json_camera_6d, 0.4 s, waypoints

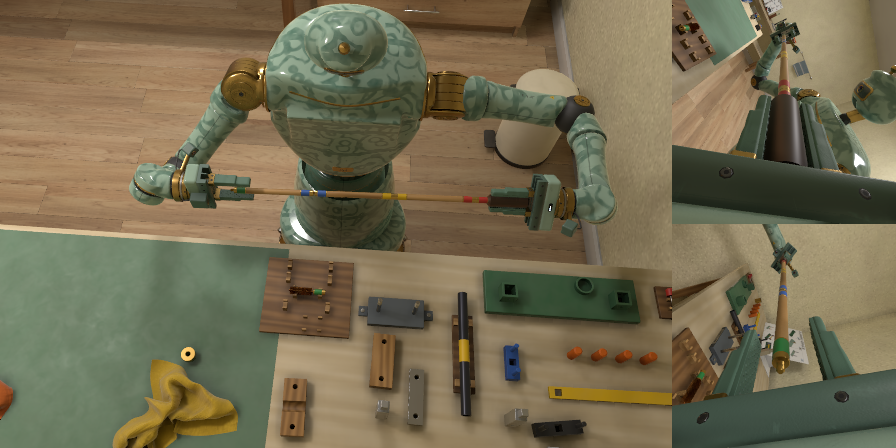R -191 -75 1216, 100 5 -4, -1 -45 -89, 46. L 338 -49 1198, -100 -5 4, 2 -90 -44, 25. Base. Camera 1295, 0 -46 -89
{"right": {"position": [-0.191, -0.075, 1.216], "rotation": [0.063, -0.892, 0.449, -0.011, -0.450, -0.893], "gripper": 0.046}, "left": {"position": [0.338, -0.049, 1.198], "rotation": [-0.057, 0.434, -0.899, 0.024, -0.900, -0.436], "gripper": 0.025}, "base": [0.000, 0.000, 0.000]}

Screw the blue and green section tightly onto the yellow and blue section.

{"right": {"position": [-0.190, -0.070, 1.213], "rotation": [0.045, -0.889, 0.456, -0.010, -0.456, -0.890], "gripper": 0.004}, "left": {"position": [0.338, -0.050, 1.198], "rotation": [-0.051, 0.433, -0.900, 0.033, -0.900, -0.435], "gripper": 0.000}, "base": [0.000, 0.000, 0.000]}
